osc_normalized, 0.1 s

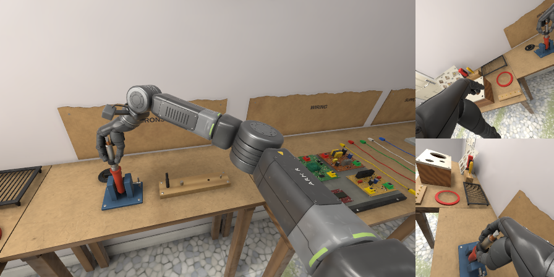R 645 -39 185, -16 20 -97, 79 62 -1, 22, tips 14 26 124, 24 61 126, 6 65 126, -10 43 56, -22 41 51. L 357 431 392, 0 0 -100, -100 0 0, 96, tips 15 12 123, 21 -106 124, 4 -106 125, -13 -107 122, -28 -104 102. Base. Head -31 28. Camera 122 -45 559, 71 -45 -54, -51 -86 5

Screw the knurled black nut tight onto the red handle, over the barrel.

[0.000, -0.001, -0.025, 0.000, 0.000, 0.000, 0.84, 0.000, 0.000, 0.000, 0.000, 0.000, 0.000, 0.000, 0.000, 0.000, 0.000, 0.000, 0.000, 0.000, 0.000, 0.000, 0.000, 0.000, 0.000, 0.000, 0.000, 0.000, -1.00, 0.000, 0.000, 0.000, 0.000, 0.000, 0.000, 0.000, 0.000, 0.000, 0.000, 0.000, 0.000, 0.000, 0.000, 0.000, 0.000, 0.000, 0.000, 0.000, 0.000]
